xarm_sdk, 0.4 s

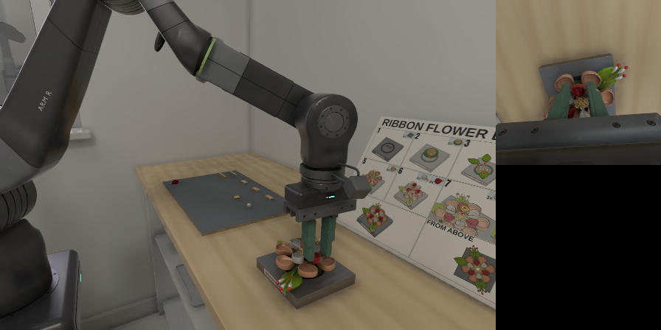R 554 -271 73, 0 0 -100, -100 9 0, 24. Base. Camera 247 -601 346, 45 85 -27, 88 -47 -1
arm.set_servo_cartesian([554.4, -270.8, 72.5, -179.9, 0.0, -95.2])
arm.set_gripper_position(187)
base.move(0.0, 0.0, 0.0)

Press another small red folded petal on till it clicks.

arm.set_servo_cartesian([555.4, -254.2, 74.5, -180.0, 0.1, -52.1])
arm.set_gripper_position(79)
base.move(-0.1, -0.1, 0.0)
